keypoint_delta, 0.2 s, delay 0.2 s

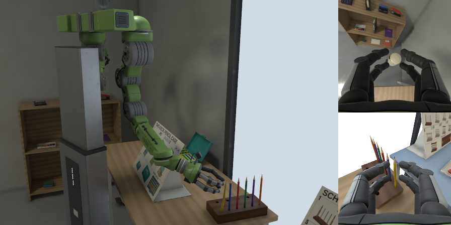R 201 570 1098, 89 37 -24, -26 0 -97, 19, tips 19 -17 147, 18 17 147, -18 17 146, -18 -17 146. L -481 167 2154, -11 67 73, 90 -25 36, 25, tips 18 21 147, 18 -20 147, -18 -20 147, -18 20 147. Base. Camera 1489, 0 24 97, 100 0 0

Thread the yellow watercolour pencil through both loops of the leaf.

R499467498503499507501499498t500500500i500500500m500500500r500500500 L500500500504499502496501498t500500500i500500500m500500500r500500500 B500500500
